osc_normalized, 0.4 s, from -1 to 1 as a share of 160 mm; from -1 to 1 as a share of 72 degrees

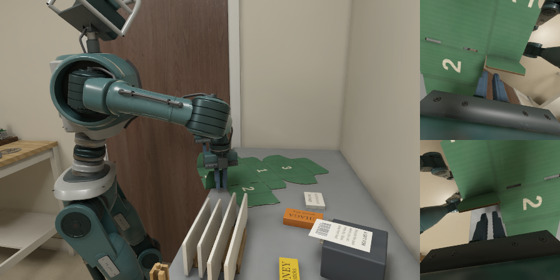R 401 -92 31, 1 1 -100, 100 0 1, 12. L 408 212 34, 0 -1 -100, -100 -1 0, 12. Base. Camera 219 -963 434, 16 95 -26, 98 -18 -4

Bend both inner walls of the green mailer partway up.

[0.253, -0.408, 0.098, -0.008, 0.004, 0.077, 0.79, 0.286, 0.204, 0.095, 0.010, 0.000, 0.458, 0.78, 0.000, 0.000, 0.000]
